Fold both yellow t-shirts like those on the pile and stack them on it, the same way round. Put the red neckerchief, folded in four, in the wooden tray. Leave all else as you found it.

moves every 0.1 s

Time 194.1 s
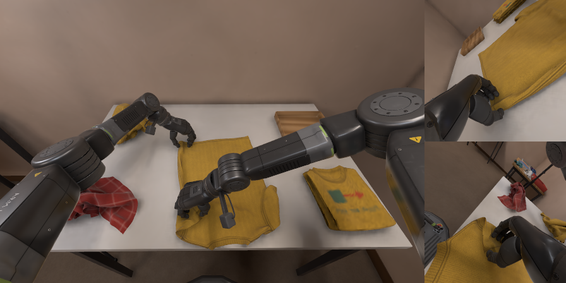C546 R490637305500600500400500499031t516524624i521570625m504570625r487569622l473571609e582550307 L474638378500600500401500488028t515475624i521432625m504432625r487432621l473429609e430576305 E500542

Ri500496500m500496500r500495500l500495500 L502502499t500496500i500504500m500505500r500505500
Rt499504500i500496500m500496500r500495500l500495500 Lt500496500i500504500m500504500r500505500l500505500
Rt499504500i500495500m500496500r500494500l500495500 L501502498t500496500i500504500m500504500r500505500l500505500
Rt500504500i500495500m500496500r500495500l500495500 L501501498t500496500i500503500m500504500r500505500l500505500
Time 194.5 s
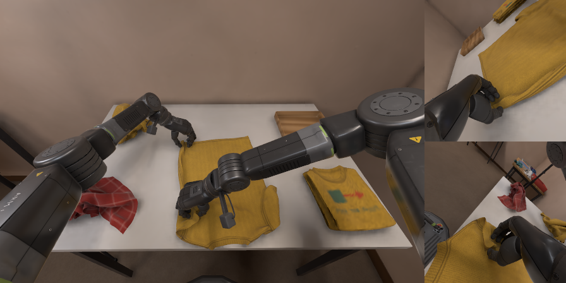C546 R490637305500600500400500499021t515529624i521564625m504564625r487562622l472564609e582550307 L475638378500600500401500488017t515470624i521437625m504438625r487438622l473436609e431576305 E500542

Rt500504500i500495500m500496500r500494500l500495500 L502501498t500496500i500503500r500505500l500505500
Rt500504500i500495500m500496500r500494500l500495500 L502501499t500496500i500503501m500504501r500505500l500505500
Rt500504500i500495500m500496500r500494500l500495500 L502501499t500496500i500503501m500504501r500505500l500505500
Rt500504500i500495500m500496500r500494500l500495500 L502502499t500495500i500504501m500504501r500505500l500505500
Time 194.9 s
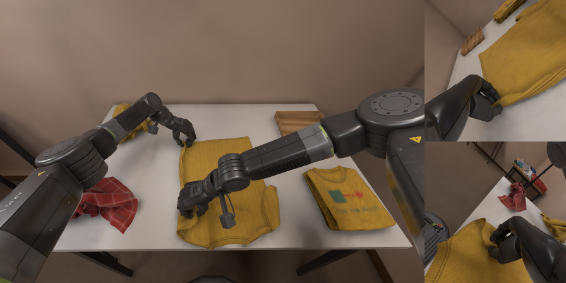C546 R490637305500600500400500499013t515532624i521559626m504560625r487556622l472558609e582550307 L476638378500600500401500488009t516466624i521441625m504442625r487444622l472441609e432576305 E500542

Rt500505500i500495500m500496500r500494500l500495500 Lt499495500i500505500m500505500r500505500l500505500
Rt500505500i500494500m500496500r500494500l500495500 L500502498t499495500i500506500m500505500r500505500l500506500
Rt500505500i500494500m500496500r501494499l500495500 Lt500495500i500506500m500505500r500505500l500506500
Rt500505500i500494499m500495500l500495500 Lt500494500i500507499m500505500r500505500l500505500
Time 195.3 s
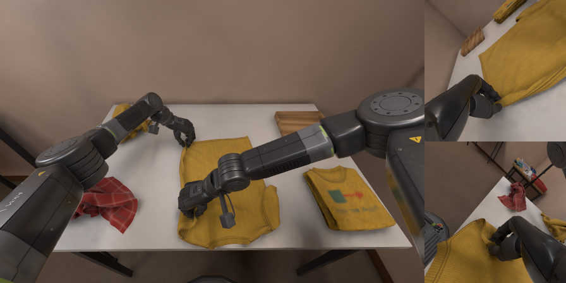C546 R490637305500600500400500499002t515537625i521553626m504555625r487548622l472552609e582550307 L476638378500600500401500487001t515463625i521446626m504448626r487451622l472449610e432576305 E500542

Rt500506500i500493498m500495500 Lt500492499i500508498m500506500
Rt500507499m500495500 Lt500493499i500504499m500501500
Rt500509499m500495500 Lt502478492i499513495m501505497
Rt500505498i499498499m500499499 Lt504463482i498521491m501510494
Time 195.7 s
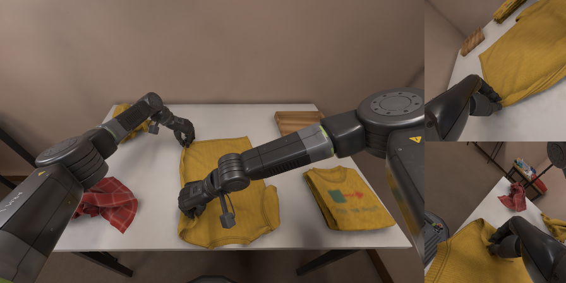C546 R490637305500600500400500499000t515539626i522552626m504551626r488547621l472549609e582550307 L476638378500600500401500487000t515461626i521448626m504449626r487453622l472451609e432576305 E500542

Rt502520492i498489496m500495497 Lt506454473i497526487m501513493
Rt504535483i497481492m501491495
Rt507545474i497475487m501487493 Lt506456474i497526487
hold
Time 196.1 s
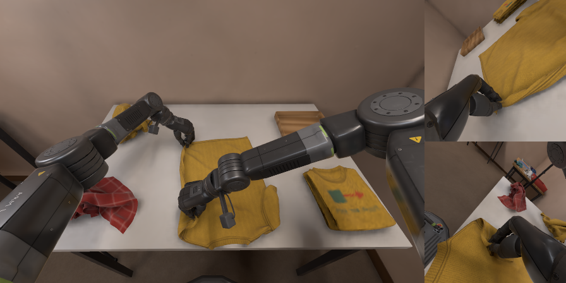C546 R490637305500600500400500499000t515541625i522551626m507552626r488547621l472549609e582550307 L476638378500600500401500487000t516460625i522448626m506450626r487453622l472451609e432576305 E500542

hold
R502494499m497487493 L500500498
R504489499t505542475 L501497498
R505486500 L501494498
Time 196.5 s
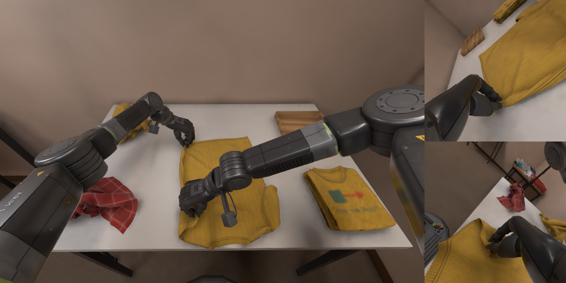C546 R491635305500600500400500499000t516541625i522552626m508552626r488547621l472549609e583549307 L476637378500600500401500487000t516460625i522448626m506449626r487453622l472451609e432576305 E500542

R505486499 L502492499
R505486498 L502490499
R505486499e505487498 L502490499e496494502
R506486499 L501491499e496494502
